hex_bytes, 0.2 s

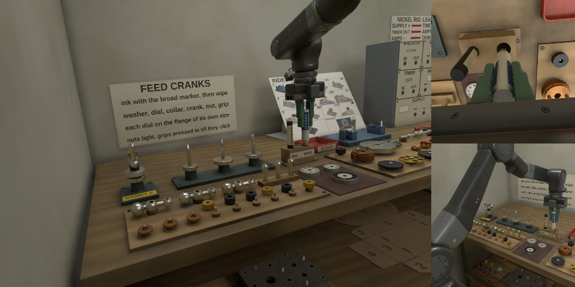R 264 146 819, 0 100 0, 93 0 37, 21. Camera 1129, -2 22 97, 100 8 0

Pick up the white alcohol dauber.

64B7A37987F57F7800E40
